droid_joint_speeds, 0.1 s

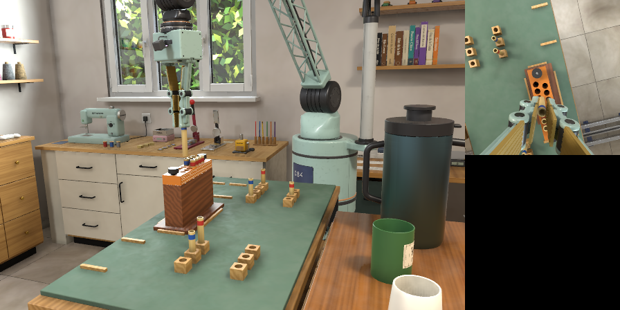R joints -16 34 85 1 60 2, 833 231 320, 1 2 -100, 24 -97 -1, 14. Torso joints 175. Base. Camera 1356 1271 453, -54 -81 -20, -83 56 -3

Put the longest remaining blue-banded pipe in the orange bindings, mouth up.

[0.04, 0.02, 0.05, 0.00, -0.05, -0.04, 0.96, 0.000, 0.000, 0.000, 0.00]
